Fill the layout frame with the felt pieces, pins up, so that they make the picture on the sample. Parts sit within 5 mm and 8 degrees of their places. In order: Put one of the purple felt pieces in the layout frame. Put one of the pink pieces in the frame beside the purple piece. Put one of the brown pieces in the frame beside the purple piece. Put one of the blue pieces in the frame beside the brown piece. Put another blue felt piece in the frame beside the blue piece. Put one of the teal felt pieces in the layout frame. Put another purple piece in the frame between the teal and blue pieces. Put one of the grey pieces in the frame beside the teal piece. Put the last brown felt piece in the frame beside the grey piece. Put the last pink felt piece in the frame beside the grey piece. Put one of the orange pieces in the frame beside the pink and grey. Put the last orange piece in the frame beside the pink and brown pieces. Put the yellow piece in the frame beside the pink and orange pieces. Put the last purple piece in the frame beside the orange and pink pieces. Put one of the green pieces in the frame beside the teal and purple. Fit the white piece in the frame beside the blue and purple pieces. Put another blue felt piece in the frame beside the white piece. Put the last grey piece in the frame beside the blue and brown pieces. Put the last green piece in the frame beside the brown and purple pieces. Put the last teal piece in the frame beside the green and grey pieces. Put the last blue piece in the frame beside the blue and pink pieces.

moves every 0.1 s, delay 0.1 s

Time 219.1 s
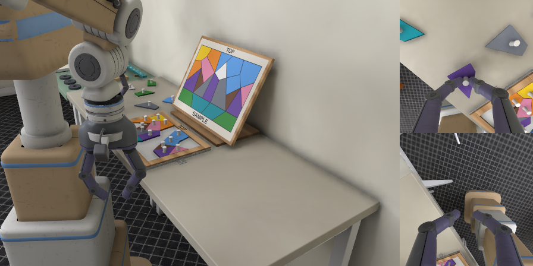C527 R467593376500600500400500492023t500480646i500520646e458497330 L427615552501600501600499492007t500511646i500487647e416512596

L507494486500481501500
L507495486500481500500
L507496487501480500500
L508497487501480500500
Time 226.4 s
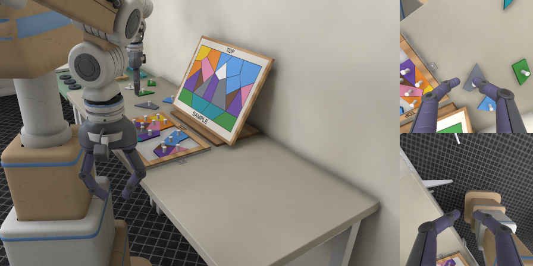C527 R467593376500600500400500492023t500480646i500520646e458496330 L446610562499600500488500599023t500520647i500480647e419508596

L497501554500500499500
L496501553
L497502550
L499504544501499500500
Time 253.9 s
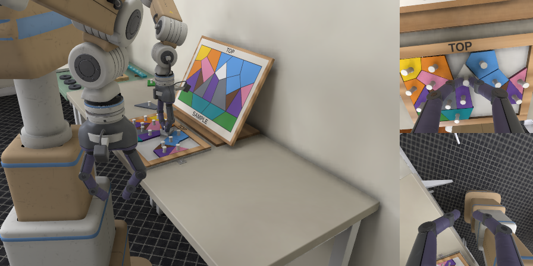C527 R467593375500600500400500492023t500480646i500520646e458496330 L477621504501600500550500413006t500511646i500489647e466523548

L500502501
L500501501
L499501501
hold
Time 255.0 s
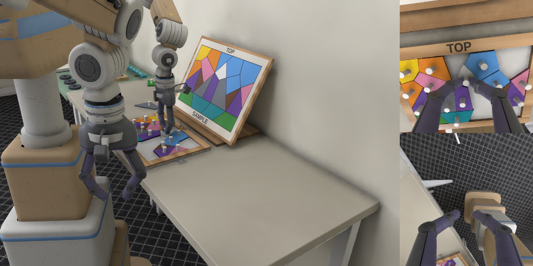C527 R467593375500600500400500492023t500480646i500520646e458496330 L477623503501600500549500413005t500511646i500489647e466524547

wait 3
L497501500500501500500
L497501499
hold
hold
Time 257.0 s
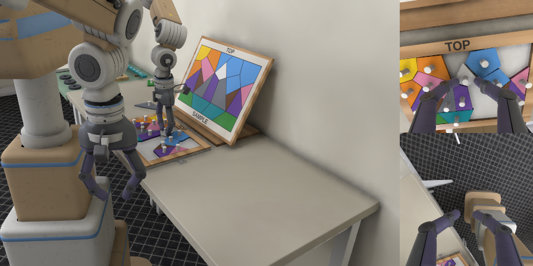C527 R467593375500600500400500492023t500480646i500520646e458496330 L476623503501600500548500412027t500523646i500479646e466524546

hold
Li500503500
L498496501
L498491502
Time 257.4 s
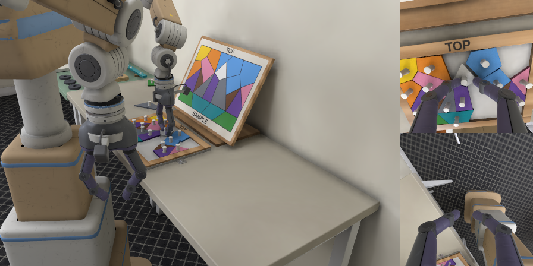C527 R467593375500600500400500492023t500480646i500520646e458496330 L476623503501600500548500412020t500520645i500483645e466524547

L500487502t500498500
L503485500i500502500
L509486497t500501501i500497501
L517490495500499500500t500502501
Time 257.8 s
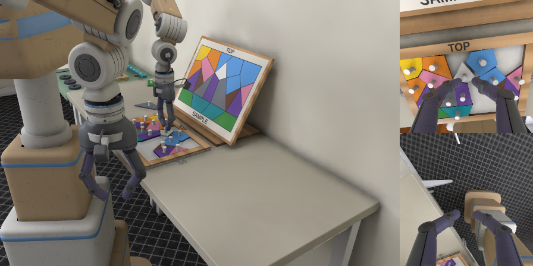C527 R467593375500600500400500492023t500480646i500520646e458496330 L478617503501600500548500412018t500518645i500484646e467521547

L519495494500498500500
L517497495
L514498497501499499500
L510500498
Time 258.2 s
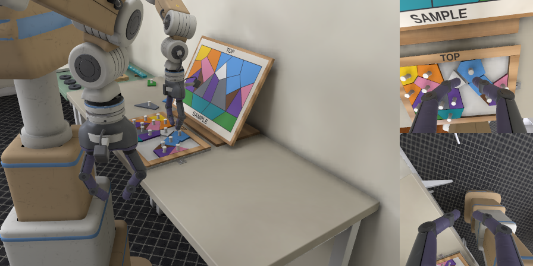C527 R467593375500600500400500492023t500480646i500520646e458496330 L485616500501600500550500413022t500520646i500481646e469520543

L507501498500499500500
L503503499
L501503500
L500503501
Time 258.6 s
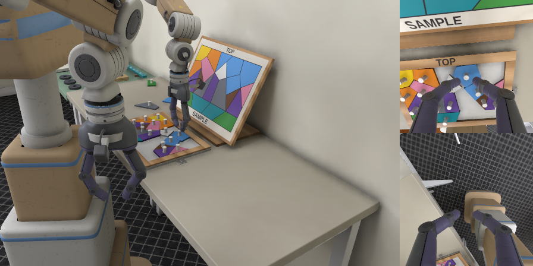C527 R467593375500600500400500492023t500480646i500520646e458496330 L488618500500600501551501414022t500520646i500481646e470520540

hold
L499500501
hold
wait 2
L498501500
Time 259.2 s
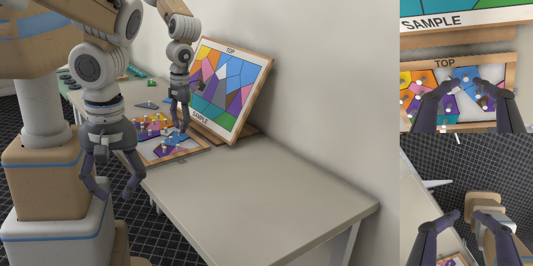C527 R467593375500600500400500492023t500480646i500520646e458496330 L489618500501600501551500414022t500520646i500481646e469521540

L498503500
L498505500
L498505501
L499504501
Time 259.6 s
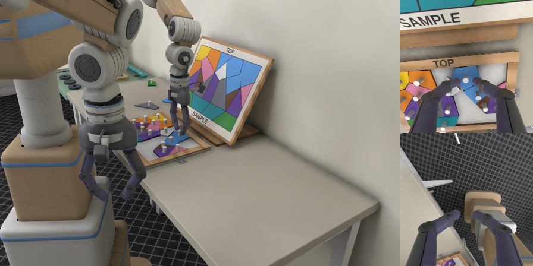C527 R467593375500600500400500492023t500480646i500520646e458496330 L488620499501600501551501414022t500520646i500481646e469522539

L500503500
L499501500
L498500501
hold
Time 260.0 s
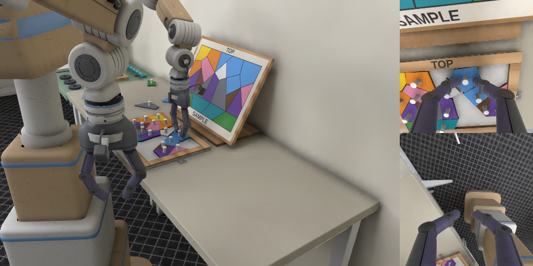C527 R467593375500600500400500492023t500480646i500520646e458496330 L488622499501600501551501414022t500520646i500481646e469523538

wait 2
Lt500495500i500504500
hold
Lt500495500i500504500
Lt500495500i500504500
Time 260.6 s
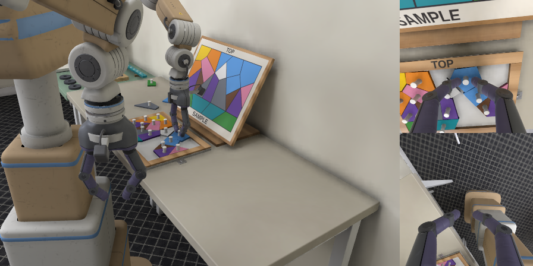C527 R467593375500600500400500492023t500480646i500520646e458496330 L488622499501600501551500414016t500516646i500484646e469523539

Lt500495500i500504500
Lt500495500i500504500
Lt500498499i500503499
Lt500498498i500505498
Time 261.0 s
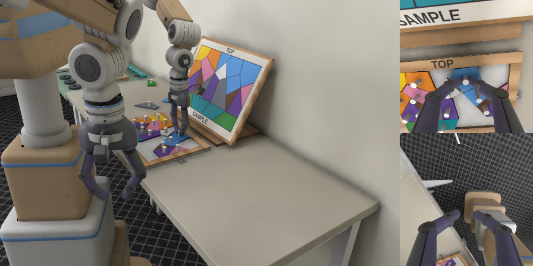C527 R467593375500600500400500492023t500480646i500520646e458496330 L488622499501600501551500414009t500512647i500486647e469523539

Lt500496498i500507497
Li500506498
hold
hold
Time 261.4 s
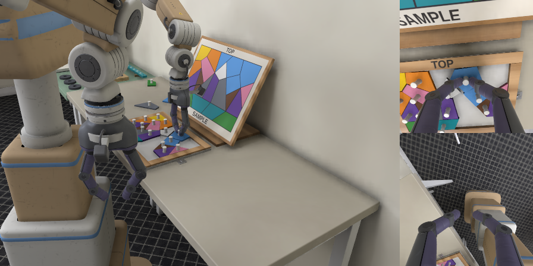C527 R467593375500600500400500492023t500480646i500520646e458496330 L488622499501600501551500414007t500511646i500487646e469523539

L498499501500501500500
hold
L498499501500502499500
L498499502500502499500
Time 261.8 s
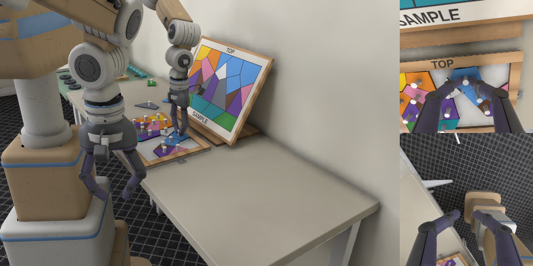C527 R467593375500600500400500492023t500480646i500520646e458496330 L488622499501600501550501413007t500511646i500487646e469523539

L498499503500502500500
hold
L498499502
hold
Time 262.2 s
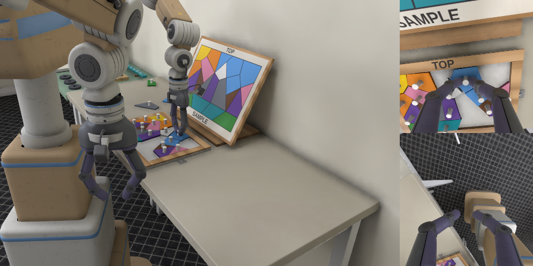C527 R467593375500600500400500492023t500480646i500520646e458496330 L488622500501600501548500412007t500511646i500487646e469523539

hold
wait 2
L498498501500501500500
L498498502500502500500
hold
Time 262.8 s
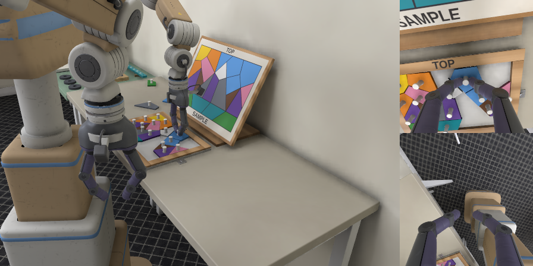C527 R467593375500600500400500492023t500480646i500520646e458496330 L487622500501600501547501412007t500511646i500487646e469523539

L499499501500501500500
L499499501
hold
hold
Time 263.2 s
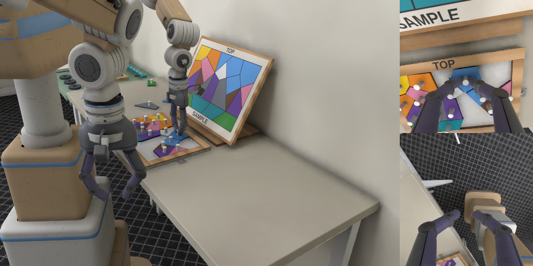C527 R467593375500600500400500492023t500480646i500520646e458496330 L487622500501600501546501411007t500511646i500487646e469523539

Lt500498499i500503499
Lt500501500i500501500
Lt500502500i500498500
Lt500504500i500496500
Lt500507500i500493500
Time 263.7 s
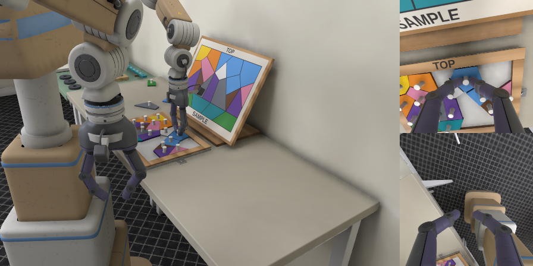C527 R467593375500600500400500492023t500480646i500520646e458496330 L487622500501600501546501411010t500513646i500486647e469523540

Li500495500
hold
hold
hold
